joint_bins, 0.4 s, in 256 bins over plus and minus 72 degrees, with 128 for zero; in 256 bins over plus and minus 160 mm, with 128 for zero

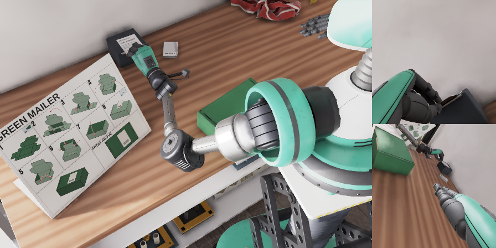R joints 55 72 -57 95 -59 59 117, 481 -265 976, 6 20 -98, 34 91 21, 28, tips 55 104 75, 26 143 98, 4 150 106, -18 147 96, -39 123 85. L joints 31 38 -35 68 -84 -36 130, 691 390 940, 86 25 -44, -42 -11 -90, 0, tips 15 -38 124, 21 -50 125, 4 -51 125, -12 -48 122, -27 -49 109. Torso joints 306. Base. Camera -438 565 1924, 59 -19 -78, -31 -95 -1

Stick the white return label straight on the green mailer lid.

128 128 128 128 128 128 128 74 128 128 128 128 128 128 128 128 128 128 128 128 128 128 128 117 137 139 156 155 129 98 0 128 128 128 128 128 128 128 128 128 128 128 128 128 128 128 128 128 128 128
